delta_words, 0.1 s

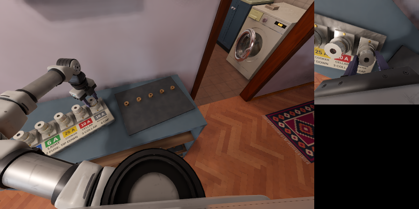R -355 540 423, 0 100 -1, 40 1 92, 48. Base. Camera 1424, 0 80 60, 100 0 0

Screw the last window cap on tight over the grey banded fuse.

R right 0 ccw 3 close 17
